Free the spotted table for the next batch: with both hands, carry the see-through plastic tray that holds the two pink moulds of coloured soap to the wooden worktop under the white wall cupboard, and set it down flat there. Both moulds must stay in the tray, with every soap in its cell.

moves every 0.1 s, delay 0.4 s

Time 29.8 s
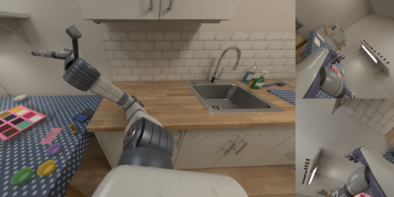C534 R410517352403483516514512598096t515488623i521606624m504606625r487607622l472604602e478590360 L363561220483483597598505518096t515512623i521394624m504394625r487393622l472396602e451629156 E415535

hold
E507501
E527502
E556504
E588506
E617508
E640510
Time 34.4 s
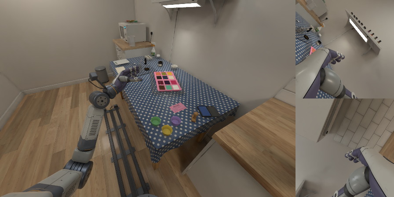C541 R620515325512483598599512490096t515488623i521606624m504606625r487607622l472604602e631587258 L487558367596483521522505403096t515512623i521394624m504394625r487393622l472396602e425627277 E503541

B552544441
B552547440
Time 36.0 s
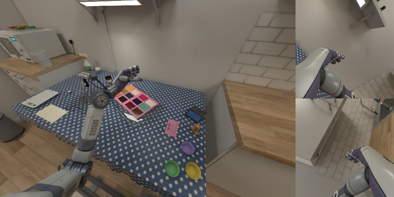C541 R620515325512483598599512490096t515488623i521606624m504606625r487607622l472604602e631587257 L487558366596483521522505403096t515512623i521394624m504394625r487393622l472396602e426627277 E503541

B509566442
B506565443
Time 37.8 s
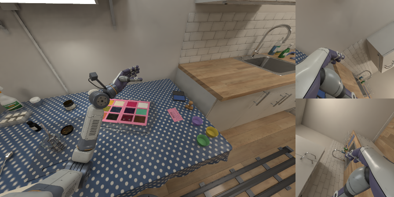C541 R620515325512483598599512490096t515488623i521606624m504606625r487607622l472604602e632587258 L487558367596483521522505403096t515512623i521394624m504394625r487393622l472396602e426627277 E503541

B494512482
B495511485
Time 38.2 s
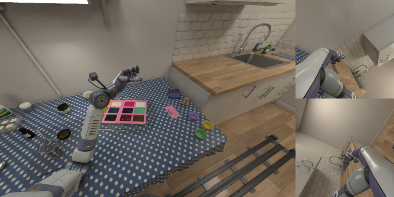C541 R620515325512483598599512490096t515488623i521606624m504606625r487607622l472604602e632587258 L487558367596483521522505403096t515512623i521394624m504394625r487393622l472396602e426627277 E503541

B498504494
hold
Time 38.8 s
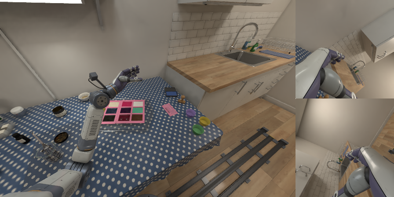C541 R620515325512483598599512489096t515488623i521606624m504606625r487607622l472604602e631587258 L487558366596483521522505403096t515512623i521394624m504394625r487393622l472396602e426627277 E503541

R484520522493496502500 L484515539493498502500
R481525528491495503500 L479519546491497503500
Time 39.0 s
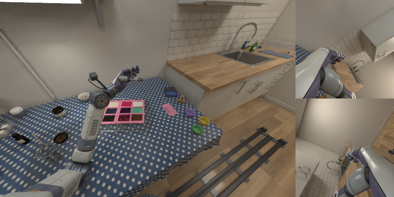C541 R620515325512483598599512489096t515488623i521606624m504606625r487607622l472604602e631587258 L487558367596483521522505403096t515512623i521394624m504394625r487393622l472396602e426627277 E503541

R478528531490495504500e493502517 L475520549489496503500
R476529532490494504500t500501500i500499500r500499500l500499500 L472520548488496503500t500499500i500501500r500501500l500501500
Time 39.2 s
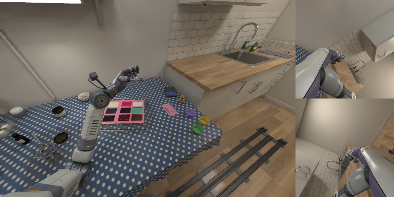C541 R620516326512483598599512490096t515488623i521606624m504606625r487607622l472604602e631587258 L486559368596483521522505403096t515512623i521394624m504394625r487393622l472396602e425627277 E503541

R473532533489494504500m500499500 L468520547488496504500m500501500
R472534533488493504500t500503501i500497501m500496500r500497500l500498501 L465519544487496504500t501500500i500502501m500501500r500504500l500502501
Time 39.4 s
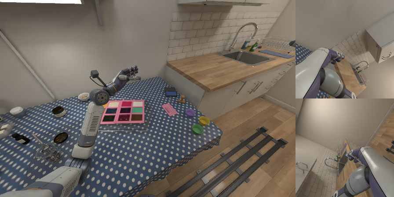C541 R617519330510488599599513491096t515488623i521606624m504606625r487607622l472604602e630588260 L483562375596485523523500403096t515512623i521394624m504394625r487393622l472396602e424625280 E503541

R469534534487493504500r500497500l500497502 L462518540486495505500t500498501i500502501m500504500r500503500l500503502
R469535534486493505500t500505501i500495501m500495500r500495500l500498502e481508525 L461517536486494505500t500495501i500505501m500505500r500505500l500502502
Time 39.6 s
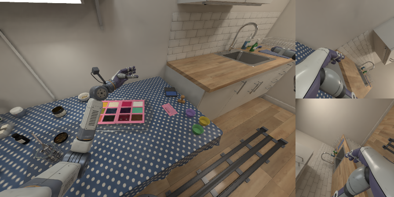C541 R612525335507495600599515494096t515488623i521606624m504606625r487607622l472604602e629588264 L478566385596489526526494404096t515512623i521394624m504394625r487393622l472396602e422621284 E503541

R467535533486493505500t500507502i500496501m500500501l500498502e480507525 L461516530486494505500m500505500
R467536532486492505500t500516503i500492502m500498501r500495500l500497502e478508523 L460516525485495504500t500489502i500504501m500500501r500505500l500503502
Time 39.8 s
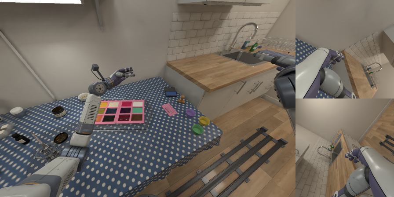C541 R607532342503502600598517497096t515489623i521604624m504606625r487606622l472603603e626590268 L472570394595493529528487405096t515511623i521396624m504394625r487394622l472397603e420617289 E503541

R466536531487492505500t500506501i500498500m500498500e476509522 L459514518485495504500t500496501i500503500m500504500
R465536530486492505500t500517502i500491502m500493500r500496500l500497502e475509521 L459513513485495505500t500498500i500504500m500505500r500505500l500504502
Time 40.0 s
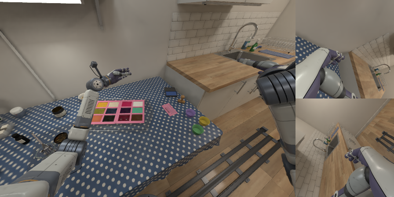C541 R601539349498511599598520500096t515490624i521603625m504603625r488604622l472602603e622592273 L465574403595499532531479407096t515511623i521396625m504395625r488397622l472398603e417612293 E503541

R463536528486493505500t500495498i500500499m500497499r500496500l500497501e474507521 L460512508485495505500m500504499
R463536527486493505500t500495498i500500499m500496500r500495500l500496502e473507520 L460512504485495505500t500495499i500503500m500505500r500505500
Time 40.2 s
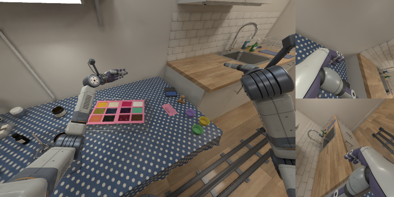C541 R594547355493520598597524502092t515494625i521600626m504602625r488601622l472601604e618593278 L457577409593505536536471411094t515508624i521400626m504399625r488399622l472399604e415608296 E503541

R462537526486492505500m500496499r500496500l500498501e473507518 L460513499485495505500t499499499i500503500m500505500l500503501
R461536525485491506500t500499499i500499499m500495500r500495500l501496502e472506518 L460513495484494505500t499497499i500503499m500505500r500505500l500504502
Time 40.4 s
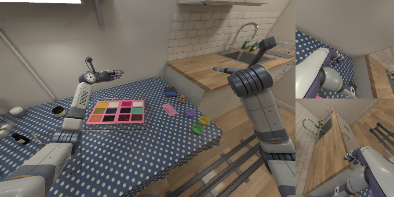C541 R587554361487529595596527505081t515502626i521596627m504601626r488598622l472599605e613595282 L448580413592511538539463416087t515502625i521402626m504399626r488402622l472401605e412603299 E503541

R461536524485492506500t500503500i500497500m500495500r500496500e472504517 L461512491484494506500t500497500i500503500m500505500r500504500
R460537522485492506500t500504500i500491500m500495500r500495500l500496501 L462513487483495506500t500496500i500504500m500505500r500505500l500505502
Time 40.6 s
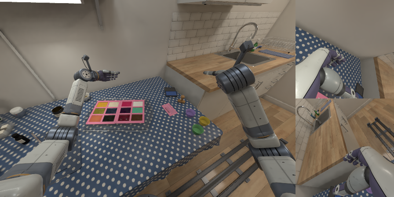C541 R579561367481537591595531507073t515507627i521593627m504597626r488596622l472596606e608596287 L440583415590518539543456421084t516502625i521405626m504403625r488404622l472403606e409599300 E503541

R460537521485492505500t500504500i500496500m500495500r500496500l500496501 L462514484483495505500t500495500i500506500m500505500r500504500
R459536520484491506500t500508500i500497500m500495500r500495500l500495501 L462515481483495505500t500496500i500504500m500505500r500505500l501506501
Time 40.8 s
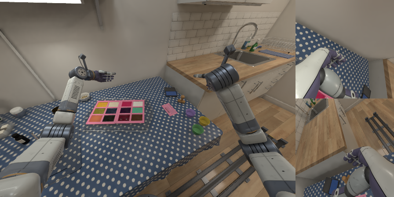C541 R571569372475545586593535509081t515500625i521595626m504596625r488593622l472595607e602598290 L432586415588525540547449428079t515500625i521406626m504406625r488407622l472405607e406596301 E503541

R458536519484491506500t500503500i500496500m500495500r500496500 L463517479483495505500t500496500i500504500m500505500r500504500
R457537517484491506500t500508500i500496500m500495500r500495500l500495500e470498514 L464519477483494506500t500495500i500505500m500505500r500505500l500503500
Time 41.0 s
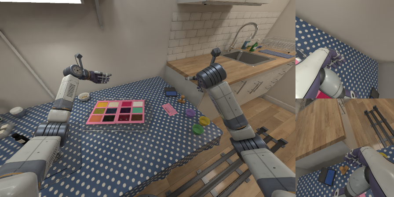C541 R563577376468553579591540510077t515501625i521593626m504592625r488591622l473592608e597599294 L424589413586532541552443436076t515499624i521408625m504409625r488409622l472407608e403592300 E503541

R457537516484491506500t500503500m500495500r500496500l500496500e472494514 L464522476482494506500m500505500r500504500l500503500
R457536515484491506500t500508500i500496500m500495500r500495500l500496500e478486516 L463524475482494506500t500496500i500505500m500505500r500505500l500504500
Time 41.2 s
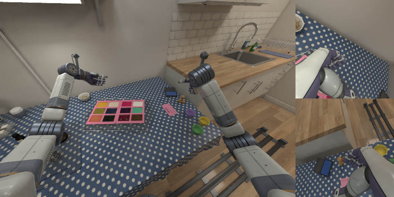C541 R555585380462559571589544511071t515503625i521588626m504589625r488588622l472590609e590600296 L416592410583540539556438445070t515496624i521411626m504412625r488412622l472410609e400590300 E503541

R456537513483491506500t500503500i500496500m500495500r500496500l500497500e483479517 L462528475481494505500t500496500i500505500m500504500r500504500
R457537512483491506500t500503500i500496500m500496500e485473519 L461531475481494506500t500496500m500503500l500503500
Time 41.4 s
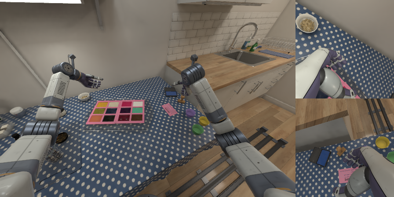C541 R546592384455565561587549511065t515507625i521588626m504586625r488585622l473587609e584600299 L409596405580547537560434455065t515494624i521414625m504415625r488415622l473414610e397588299 E503541

R459535511483491506500t500502500i500496500e481472518 L461534478482495506500t500496500
R462533510484492506500t500509499i500496500m500498500e472477515 L462535481483495505500t500494500i500503500m500502500
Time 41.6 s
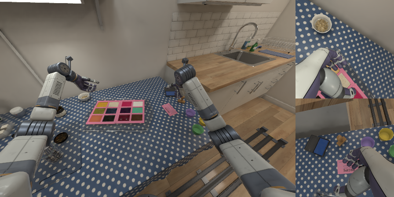C541 R537600387449570551584553511059t515510625i521585626m504583625r488582622l473584609e578599302 L402600400577554534564431466059t515491624i521417625m504418625r488418622l473415610e394586297 E503541

R469527508487493505500t501521496i500490499m500495499 L468532486486495504500t501484498i500509499m500505499
R477521505490495504500t500506499i500496499m500498499 L476526490489496504500t500496500i500503500m500501500
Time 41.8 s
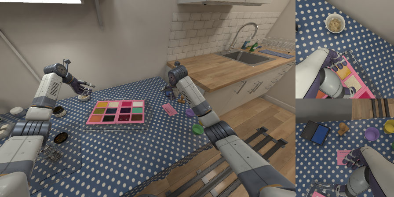C541 R528607389444573539581558509053t515513625i521582626m504580625r488580622l473582609e574595305 L394606395573561530568430477054t515489624i521420625m504421625r488420622l473418610e392585296 E503541

R488512503494497502500t500494501i500501500m500501500 L487515495t500503500i500498500m500499500
L496504499498500501500
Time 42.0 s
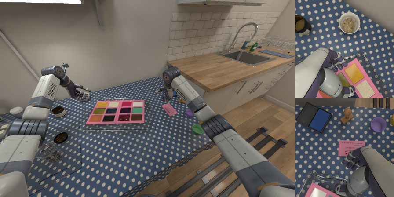C541 R519614390439574527578562507050t515514625i521580626m504578625r488579622l473581609e571590309 L386612390570567525571430489050t515487624i521422625m504422625r488421622l473420610e391583296 E503541

R500500500 L500500500
Rt500497500
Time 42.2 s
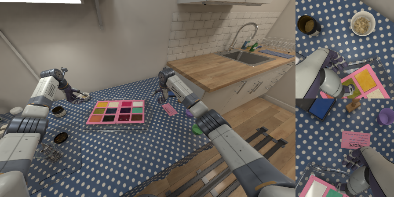C541 R512620391435574516576565505040t515522624i521577626m504577625r488579622l473581609e564586311 L379619387568571520573431499043t515481624i521425625m504424625r488421622l473420610e391580298 E503541

hold
R501503498t500511500i500488500m500488500r500488500l500489500 L500503500t500488500i500511500m500511500r500512500l500510500
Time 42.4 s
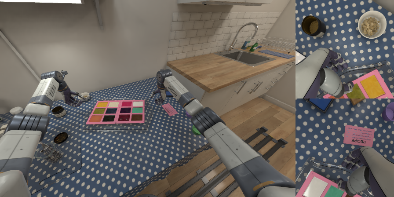C541 R509623392433574511574567503036t515524623i521574625m504575625r488579622l473581609e560584312 L376623385566573518574433503040t515479624i521426625m504424625r488421622l473420610e392579299 E503541

R502508494t500511498i500494499m500498499r500493500l500493500 L501508499t501489499i500505500m500503500r500507500l500506500
R503515490500501500500t500504500i500496500m500497500r500497500l500498500 L502515498t500496500m500503500r500503500l500501499
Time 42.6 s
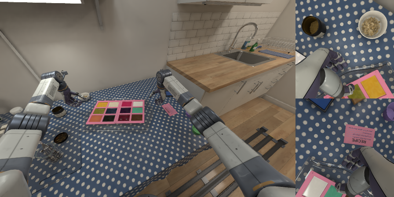C541 R509623392433574510574567503046t515517625i521577626m504577625r488579622l473581609e559584312 L376623385566573517574433503046t515484624i521423625m504423625r488421622l473420610e392578300 E503541

R503521487t500504500i500496500m500495500r500495500l500496500 L503521498499501500500t500497500i500505500m500505500r500505500l500503499
R503526487500502500500t500501501m500496501r500495500 L503526498499502500500i500505500m500505500r500505500
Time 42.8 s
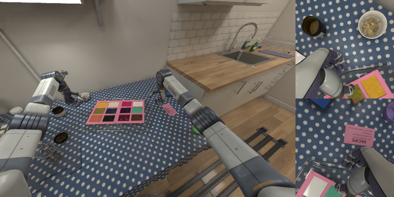C541 R509623392433574511574567503047t515516625i521577626m504577625r488579622l473581609e559584312 L376623385566573517574433503047t515484624i521423625m504423625r488421622l473420610e392579300 E503541

R502530489501503500500t500503500m500495500l500496500 L503530499500503501500i500505500m500505500l500505500
R502530492501503500500t501510498i500494499m500497499l500497500 L502531499t500494499i500504499m500502499l500504500
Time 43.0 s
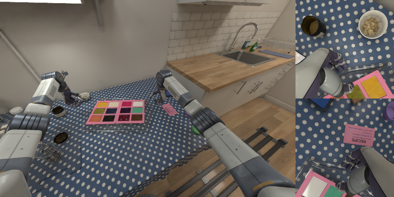C541 R509624391433574511574567503032t515523625i521570626m504571625r488571622l473573609e560585312 L376624385566573517574433503032t515476624i521430625m504429625r488429622l473427610e392579299 E503541

R500527495t502524492i500487496m500493498 L502527499500501500500t502479494i500512497m500506498
R499521497t500506499i500497499m500498500 L502521499t500495499i500503500m500502500
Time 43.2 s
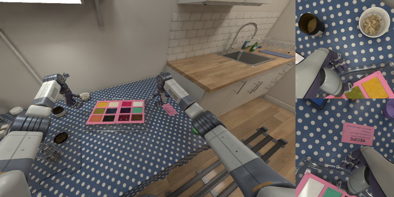C541 R510628389433574511574567503032t515524624i521570626m504572625r488572622l472574610e562589310 L376628385566573517574433503033t515476624i521429625m504428625r488428622l473425609e393581299 E503541

R499516499t499493502i500504501m500501501 L501516500t501487496i500507498m500505499
R498509500 L502509500t499511503i500493501m500498501
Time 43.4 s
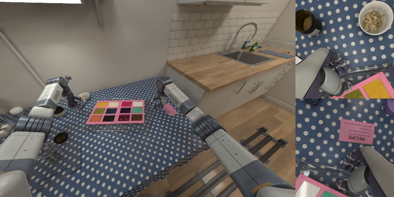C541 R510634386434574513574567502026t515526625i521566626m504568625r488567622l472570609e564594308 L377634384566574515574433502026t515474624i521434625m504433625r488433622l473429609e394583299 E503541

R496504500 L505504500i500494501
R493501499 L507501500
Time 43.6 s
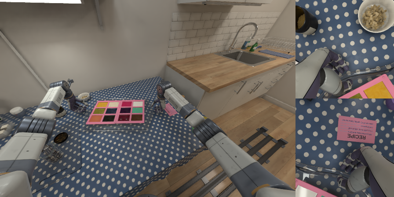C541 R511640385434574514574567501014t516535623i521561624m504565624r488566622l472569610e564597306 L377640384566574514574433501017t516468623i521437625m504434624r488434622l473431609e395584299 E503541

R492500500 L508500500
R491500500 L509500500
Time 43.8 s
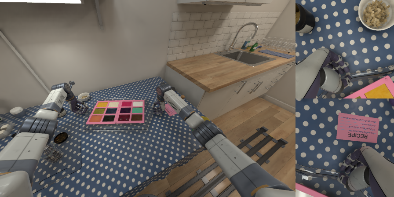C541 R510643385434574514574567501011t516537622i521561624m504565625r488566622l472568610e564598305 L378643384566574514574433501010t516463622i521440624m504436625r488434622l473432609e396585300 E503541

R491500501 L509500500
R492500500t500505499i500498500m500499500r500496500l500497500 L507501500t500496500i500502500r500504500l500503500
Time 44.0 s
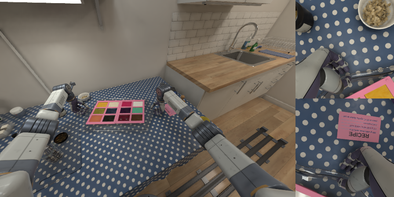C541 R510644385434574514574567501022t515529624i521565625m504566625r488566622l472568610e563598305 L379644384566574514574433501016t516467623i521437624m504436625r488434622l473432609e396586299 E503541

R496501500t501516496i500492498m500496499 Lt501482495i500509498m500504499
R499502500t503526491i499486496m500493498r500494500l500494500 L501502500t503472490i500514496m500507498r500505500l500505500
